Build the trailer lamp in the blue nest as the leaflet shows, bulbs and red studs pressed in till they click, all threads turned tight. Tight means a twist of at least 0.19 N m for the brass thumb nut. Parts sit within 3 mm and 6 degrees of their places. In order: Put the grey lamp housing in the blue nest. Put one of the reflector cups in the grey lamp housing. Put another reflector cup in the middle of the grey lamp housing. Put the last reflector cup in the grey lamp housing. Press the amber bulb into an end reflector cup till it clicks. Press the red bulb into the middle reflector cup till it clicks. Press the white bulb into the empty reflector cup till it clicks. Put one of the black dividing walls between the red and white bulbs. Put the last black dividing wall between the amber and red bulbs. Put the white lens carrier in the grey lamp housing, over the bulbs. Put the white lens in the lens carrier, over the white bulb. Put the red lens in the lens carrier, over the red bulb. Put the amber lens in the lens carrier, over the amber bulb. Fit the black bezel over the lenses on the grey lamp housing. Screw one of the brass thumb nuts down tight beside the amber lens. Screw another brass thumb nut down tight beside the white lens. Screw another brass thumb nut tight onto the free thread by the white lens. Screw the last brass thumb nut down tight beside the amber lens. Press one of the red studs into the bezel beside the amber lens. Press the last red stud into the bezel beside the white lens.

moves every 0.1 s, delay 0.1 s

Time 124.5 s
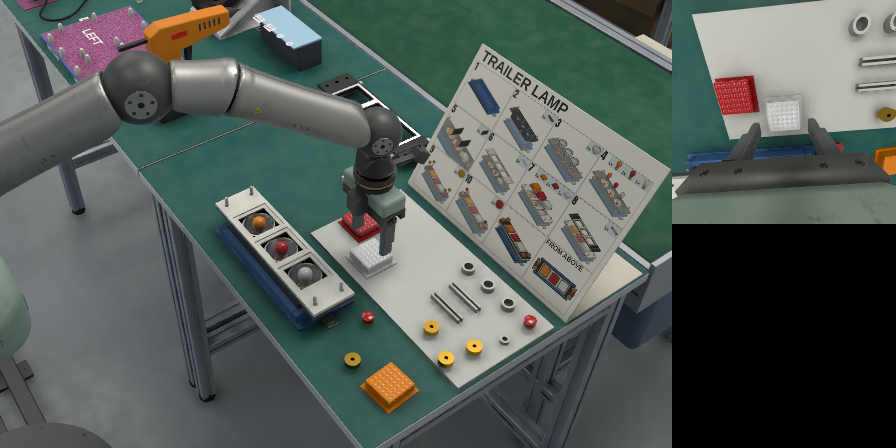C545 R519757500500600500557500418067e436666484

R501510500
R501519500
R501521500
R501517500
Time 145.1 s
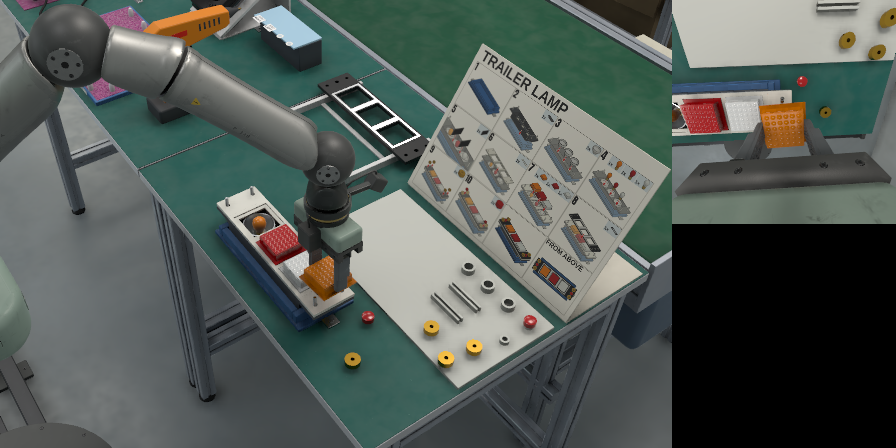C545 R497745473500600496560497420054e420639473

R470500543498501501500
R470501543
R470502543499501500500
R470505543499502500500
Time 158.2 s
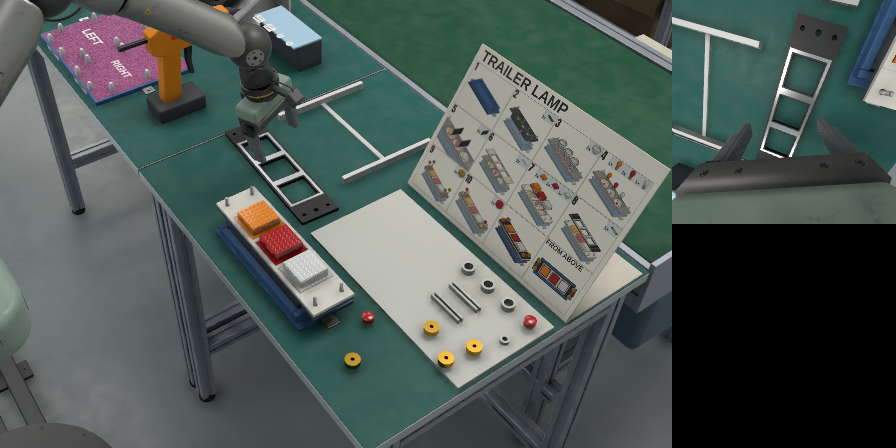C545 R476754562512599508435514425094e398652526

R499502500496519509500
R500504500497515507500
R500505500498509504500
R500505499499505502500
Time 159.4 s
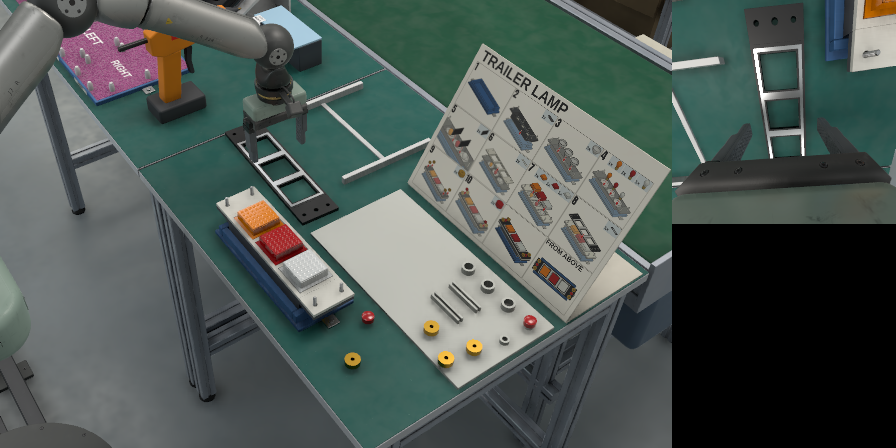C545 R477763562500600500415500448094e403662530

R500522501
R499517501
R500514500
R500508499
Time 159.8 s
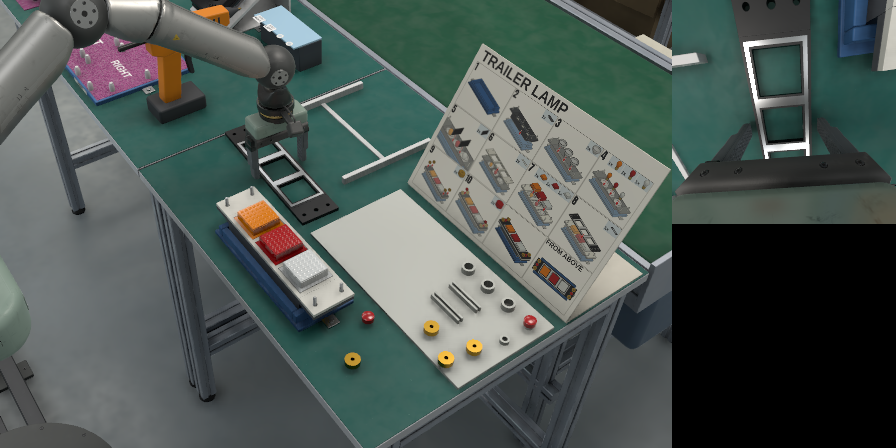C545 R477771562500600500415500448094e405667531

R500502500
hold
R500500500500500500493
R500500500
R500500500500500500493
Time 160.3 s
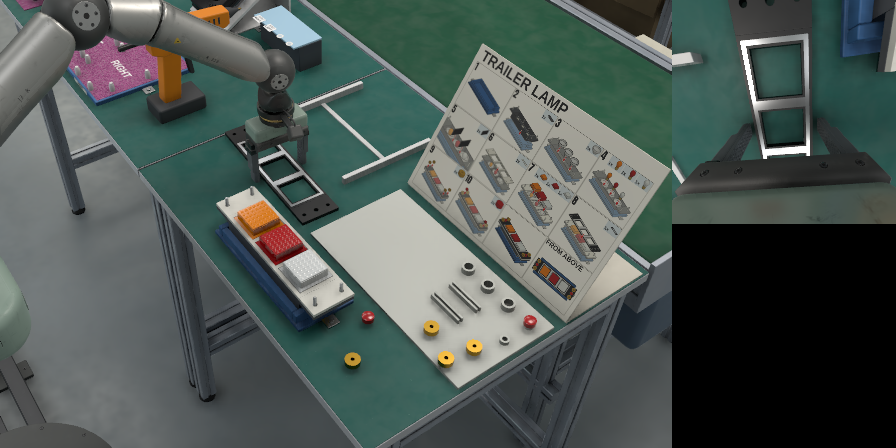C545 R477772562500600500415500448089e405667531

hold
R500500500500500500493
hold
hold
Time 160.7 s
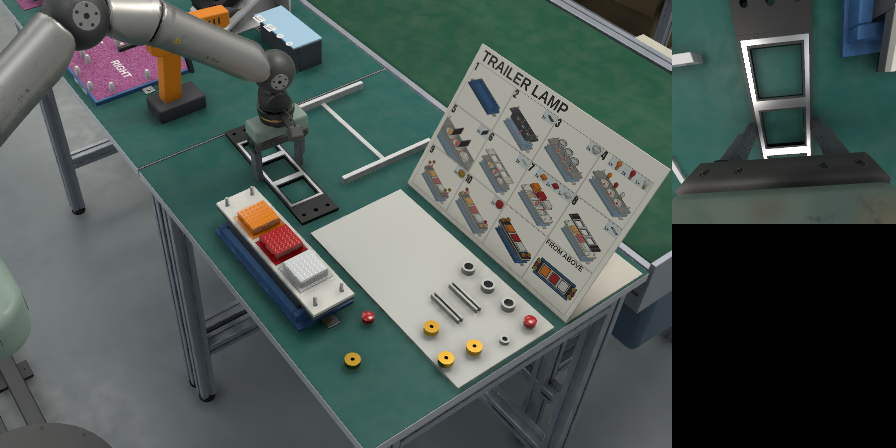C545 R477772562500600500415500448080e405667531

hold
R500489500500500500493
R500477498500500500504
R501468488
R502465476
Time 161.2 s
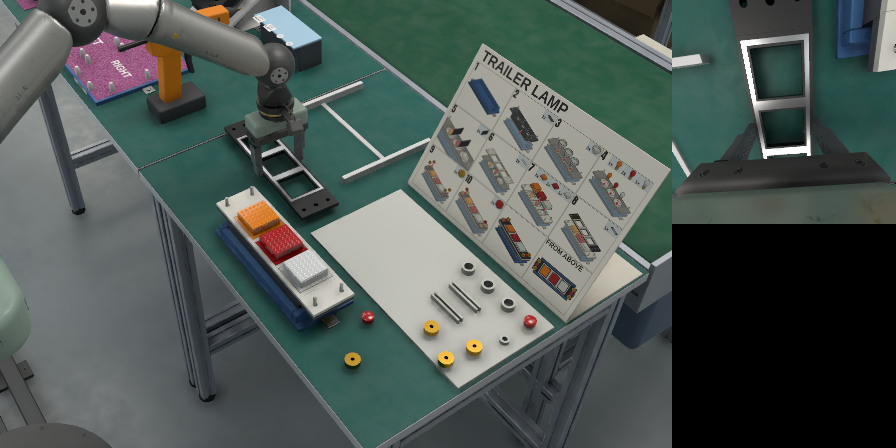C545 R476765561500600500415500448080e403661529

R503469463500499500500
R504477455
R505483450500499500500e499477481
R504486448499498501500
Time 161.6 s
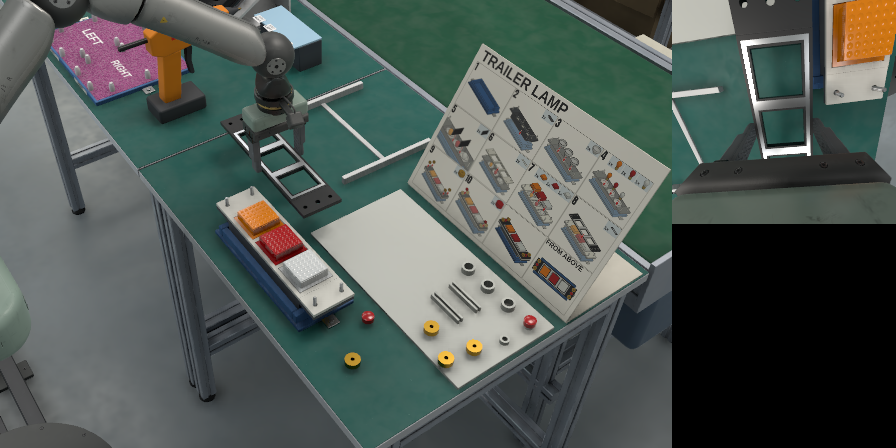C545 R478754547501600500415501447080e402651522

R503490449
R505492448500499500500
R505494448
R504497448500499500500
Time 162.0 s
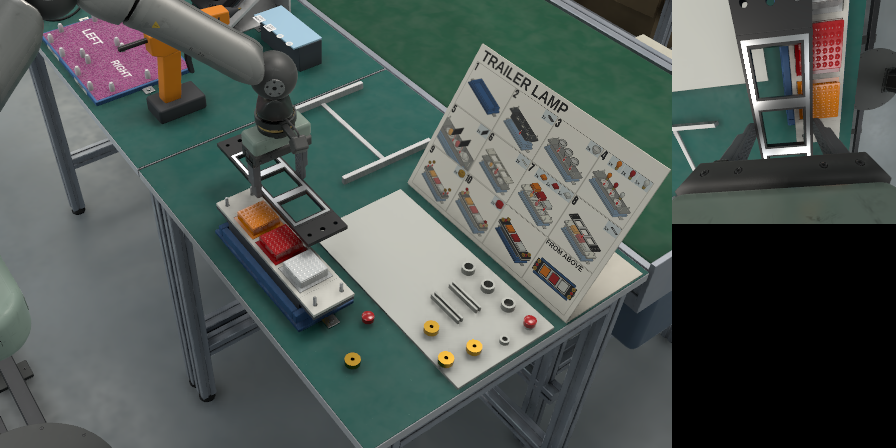C545 R479749523500600500416500445080e403643513

R504501452499499500500
R503504458499499500500
R502507472500499500500
R501508485
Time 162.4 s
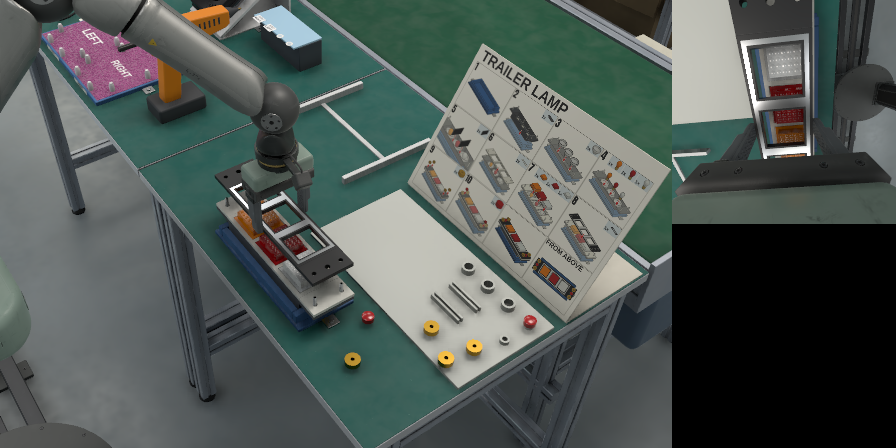C545 R480749502500600500417500444080e406639503

R500505494
R500501498
hold
hold
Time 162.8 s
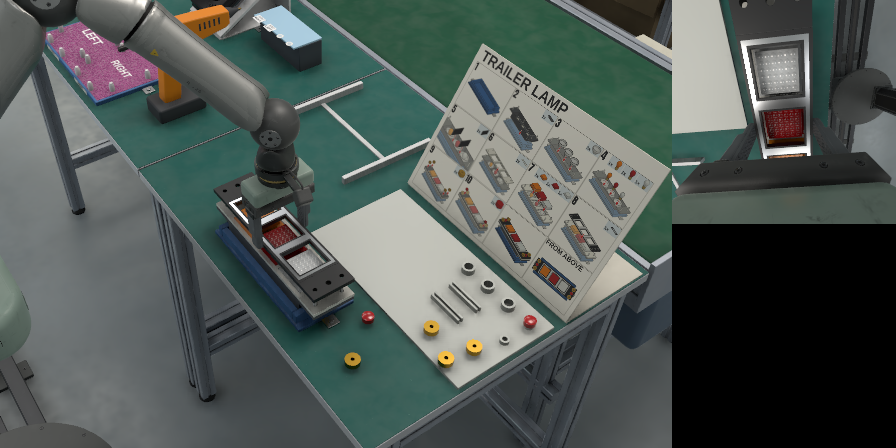C545 R481751498500600500418500443080e407639502

hold
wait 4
R500505500
R500509500
R500509500500501500500
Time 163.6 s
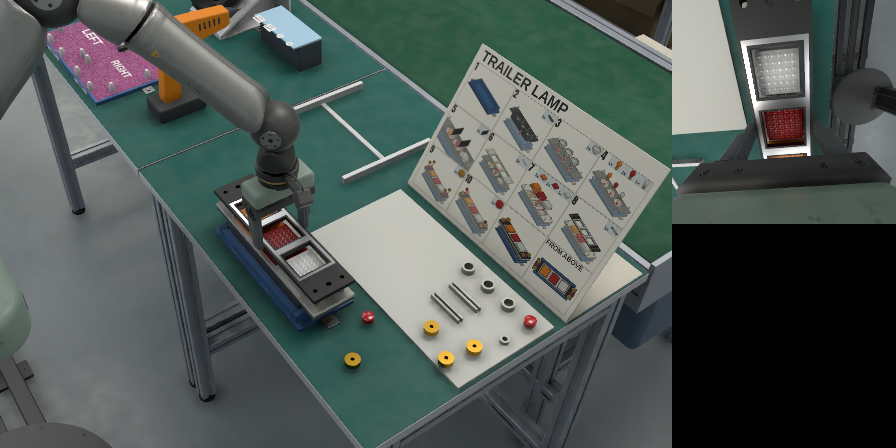C545 R481753498500600500418500443080e408640502

R500507501
R500504501
hold
hold
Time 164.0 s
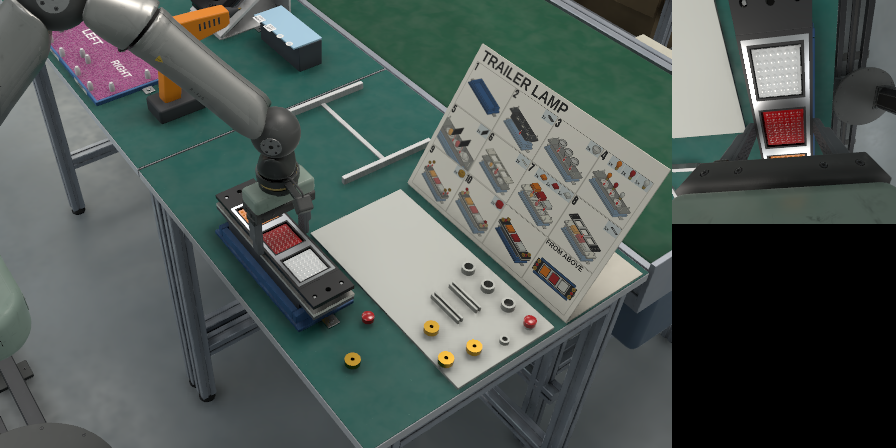C545 R481755498500600500417500444080e409641503

R500506500
R500511500500499500500
R500508500
hold
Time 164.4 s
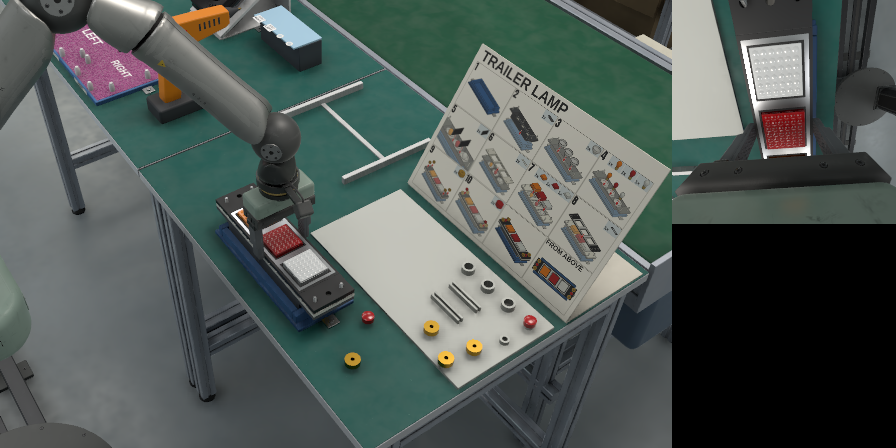C545 R481758498500600500417500444080e410642503

hold
R500501500500500500511
hold
hold
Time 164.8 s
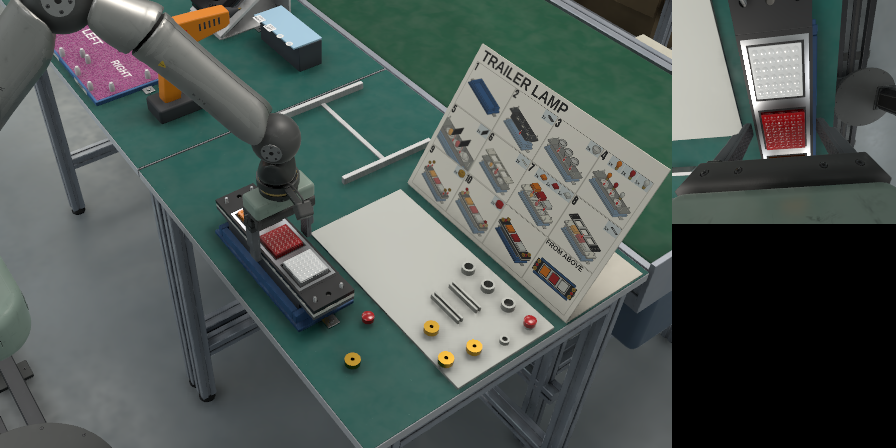C545 R481758498500600500417500444091e411642503

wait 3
R500489500
R501479499500498500500
R504479492500492500500
R509485484500484500500
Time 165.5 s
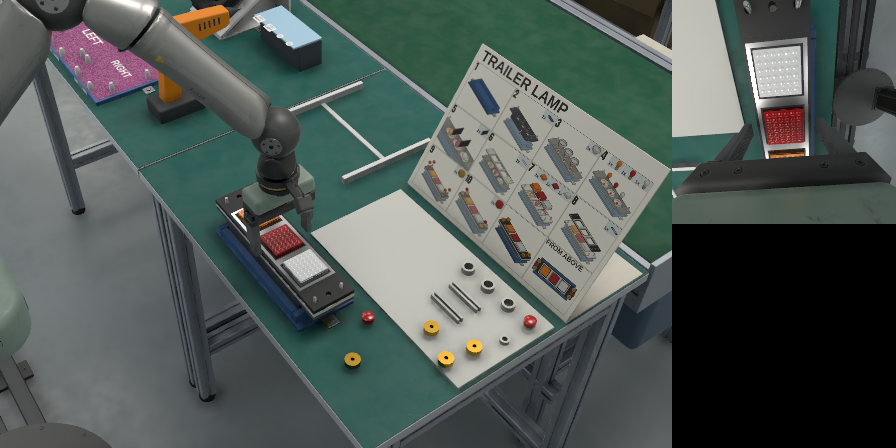C545 R481754498500600500418500442091e409640502

R515489475500475500500
R519492468500468500460
R521496465500464500460
R521498464500463500461
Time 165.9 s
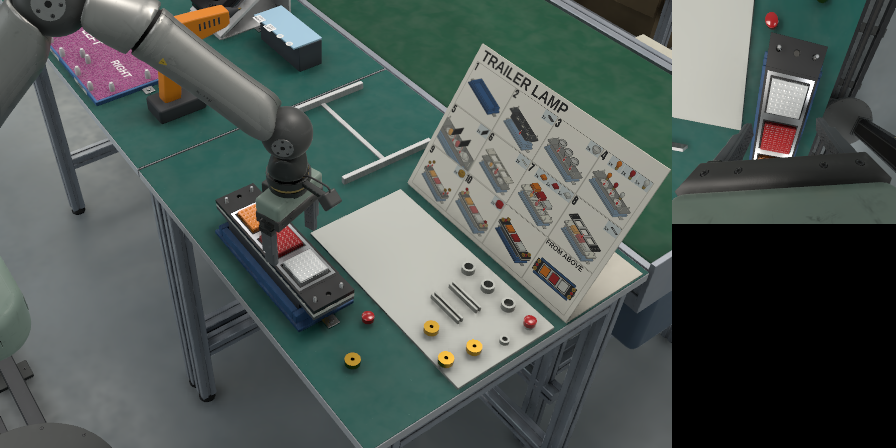C545 R488748485500600500450500413064e414639490

R522501463500462500500
R522502462500461500500
R522503462500461500500
R521505463500462500500e518513474
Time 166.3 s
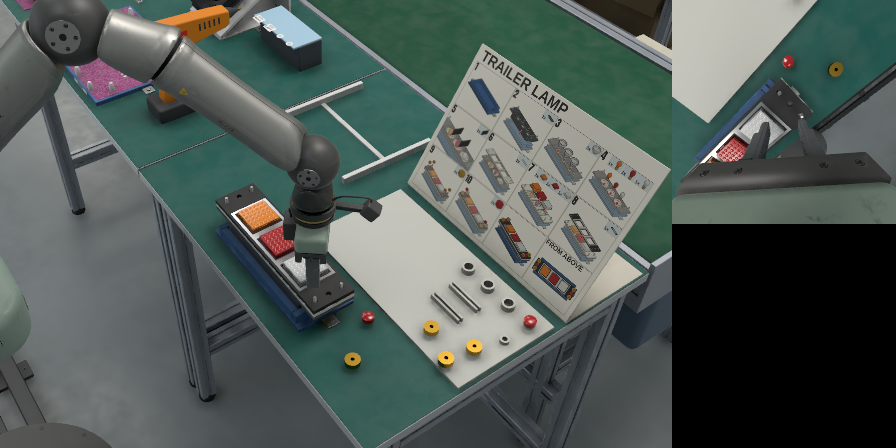C545 R496748470500600500500500400040e420641479

R521508465500464500500
R519509469500467499500
R516511472500472499500
R513512477500477500500
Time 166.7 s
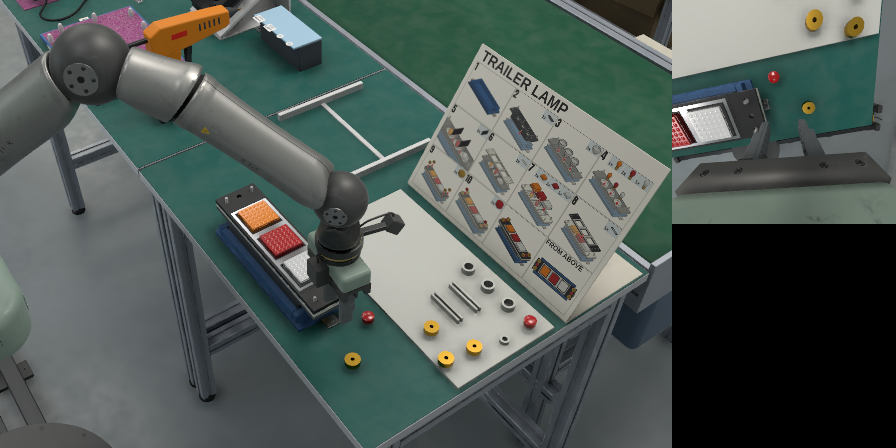C545 R506752453500600500557500418040e429649465

R510514483500482500500
R507514488500487499500
R504512493499493499500
R502509497499497500500
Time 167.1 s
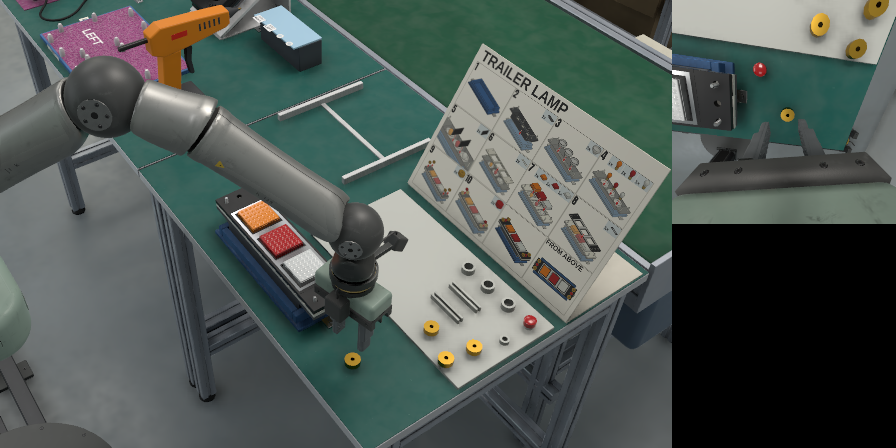C545 R510757446500600500575500434040e432653460

R501505500500499500500
R500501500
hold
hold
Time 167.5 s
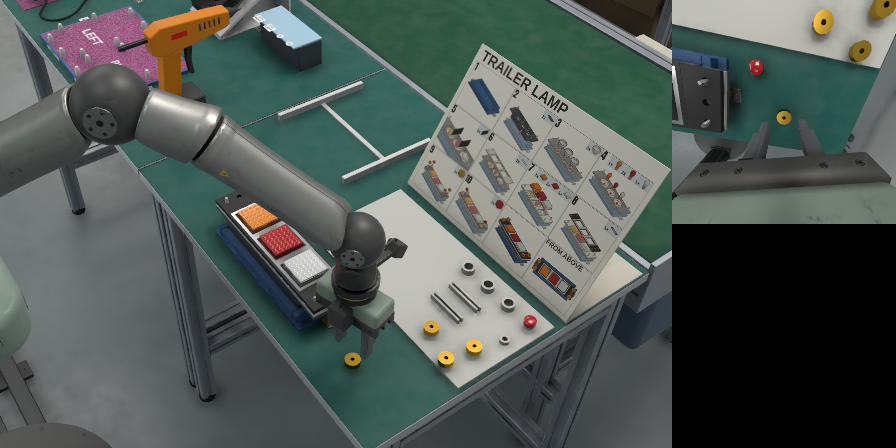C545 R510760445500600500577500436040e433655459

hold
R500510500
R500519500
R500521499
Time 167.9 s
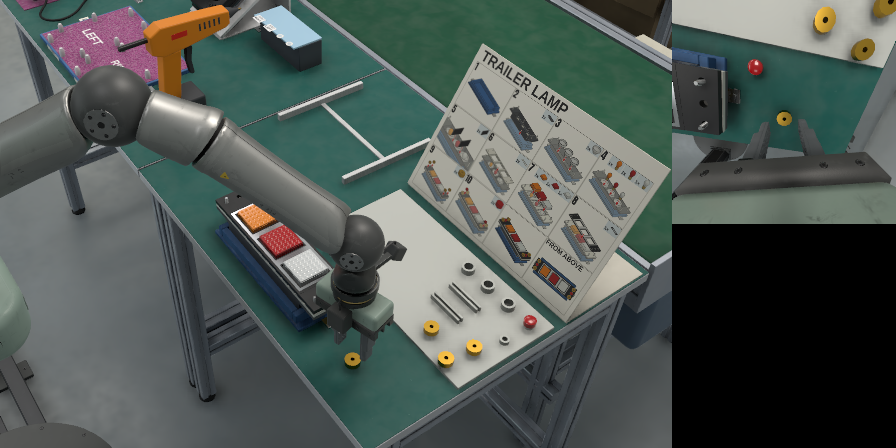C545 R510763446500600500577500436040e434656459

R500517499
R500514500
R500511500
R500506500
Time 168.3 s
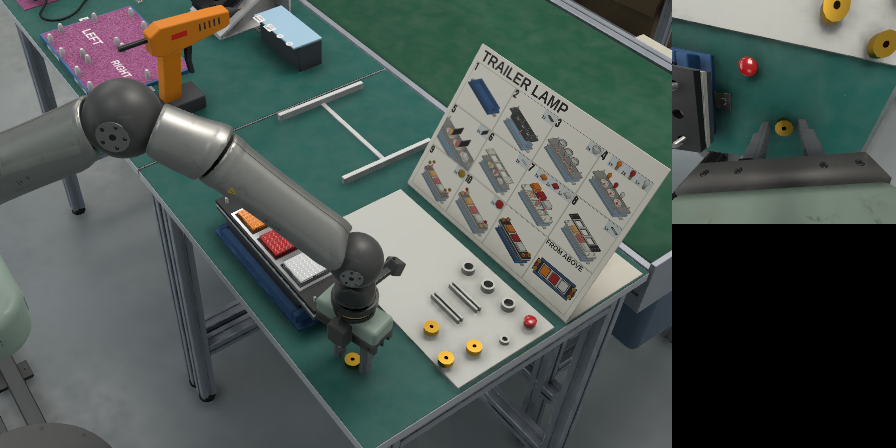C545 R510770445500600500577500436040e437661459

hold
hold
R500500500500500500480
hold
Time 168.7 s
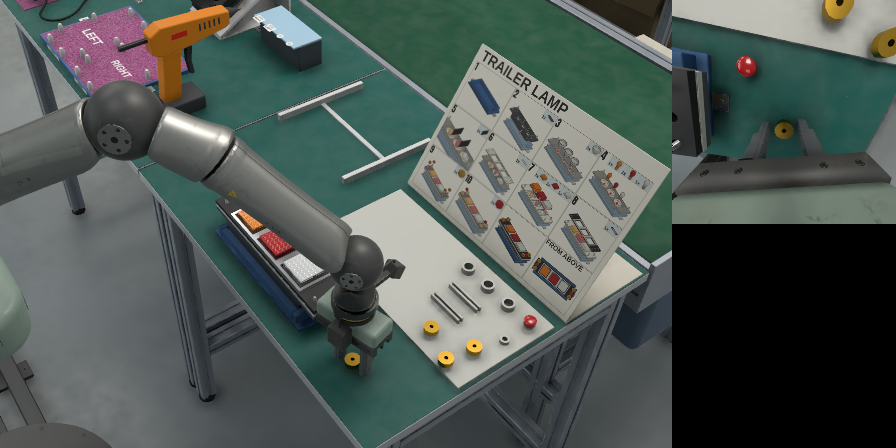C545 R510771445500600500577500436029e437661459

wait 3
R500500500500500500494
hold
hold
R500493500
R499485501500499500500
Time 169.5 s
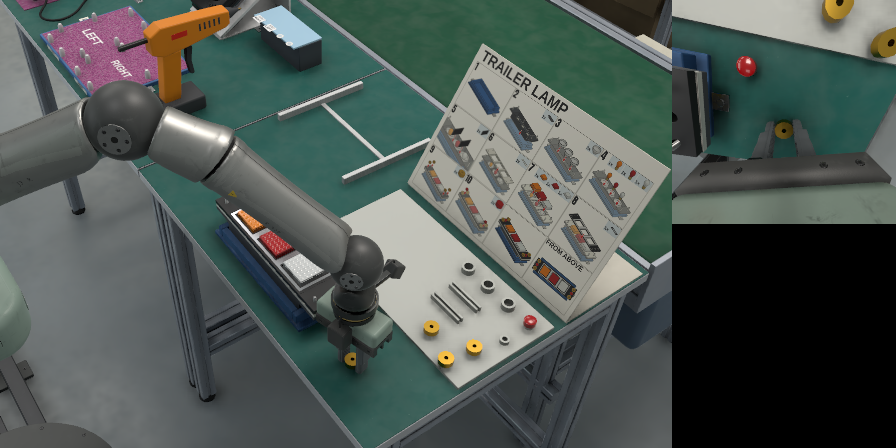C545 R510771445500600500577500436025e437661459

R495474506500495500500
R491465513500489500500
R483464523500481500500
R477469531500474501500
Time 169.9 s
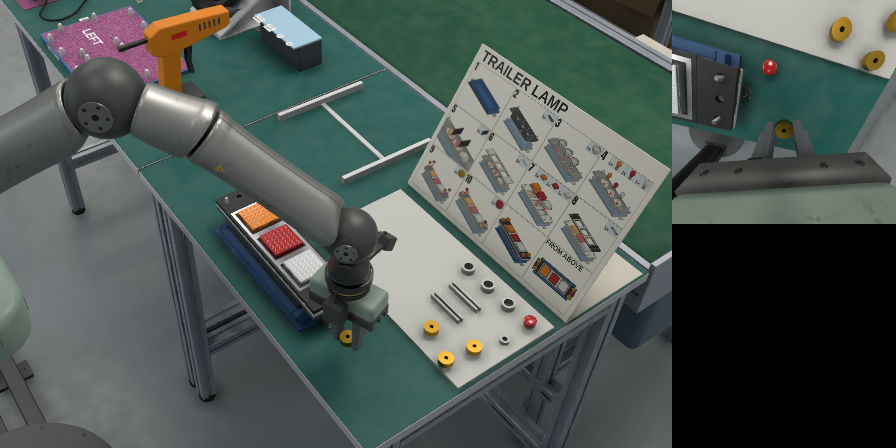C545 R507758449501600500584499446025e432653460

R474476536500470501500
R473480538500468500500
R471484539500467500500
R470486540500466501500
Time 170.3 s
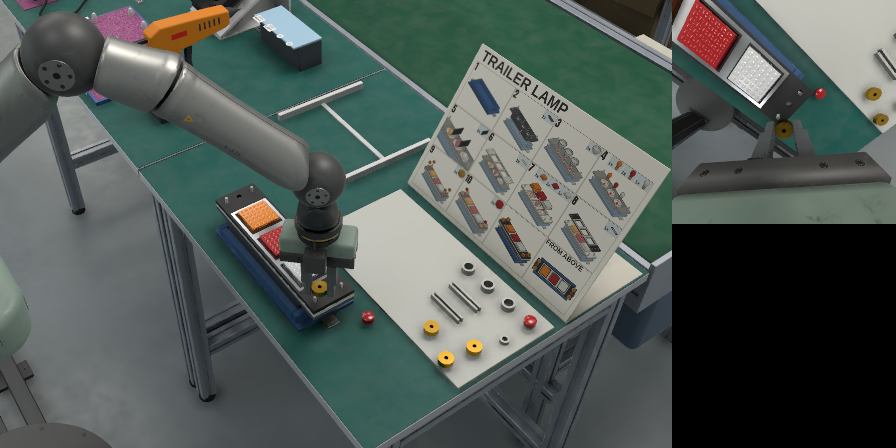C545 R494747468501600500600499497025e419637465

R470489541500465501500
R470491541500465500500
R470493541500466500500
R470494541500466500500
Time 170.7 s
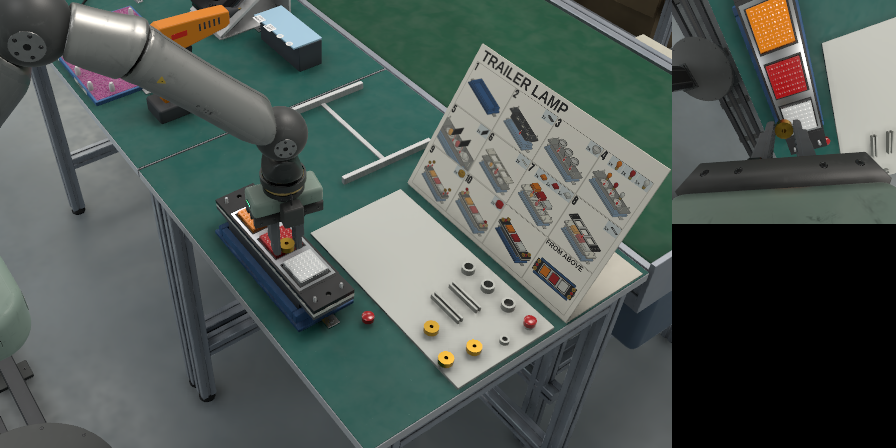C545 R482743485500600500590500544025e412631467

R470495541500465501500
R469496542500465501500e487493510
R470498541501466500500e489494510
R471500539501467500500
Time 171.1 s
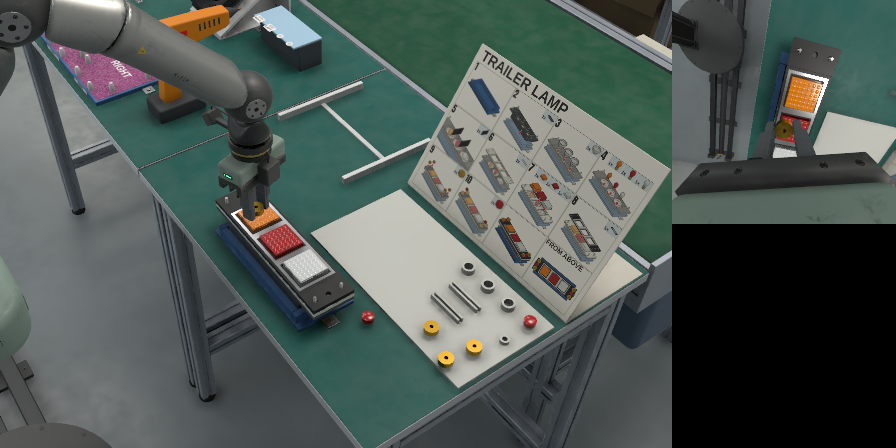C545 R469741503500600500554500584025e406627471

R475501534500470500500
R478503530500475500500
R482504524500480501500
R487505518500484501500
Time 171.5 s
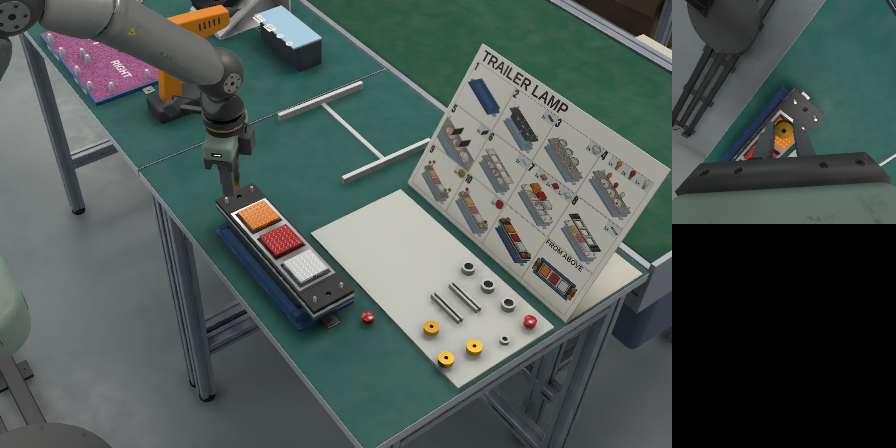C545 R457742519500600500510500599025e403626475

R492506512500490500500
R495506507501495500500
R498503503501498500500
R500501500
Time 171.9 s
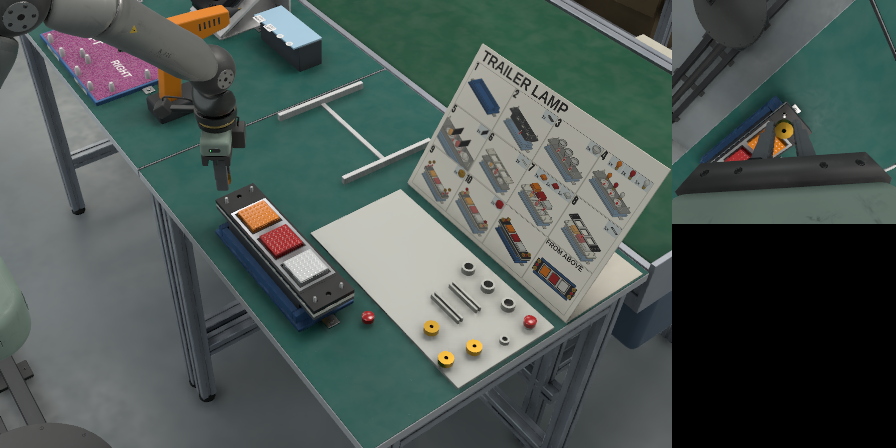C545 R455744523500600500500500600025e404627476

hold
R500500500
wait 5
R500511500
R500522500
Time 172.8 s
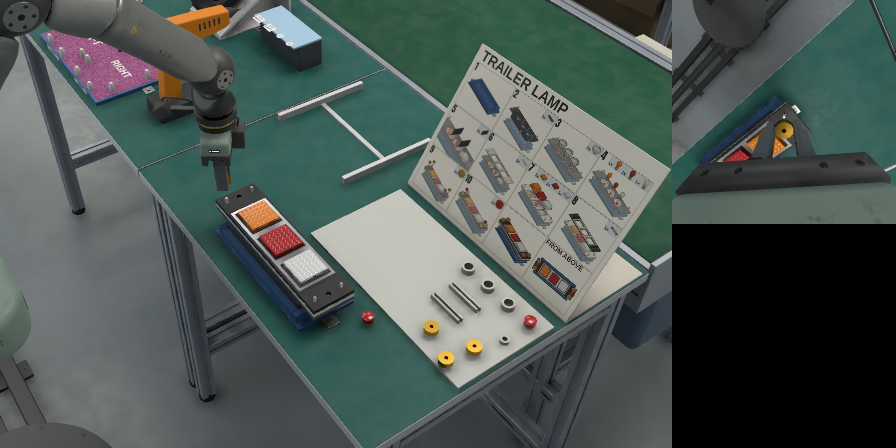C545 R455744523500600500500500600025e404627476

R500521500
R500514500
R500510501
R500508500
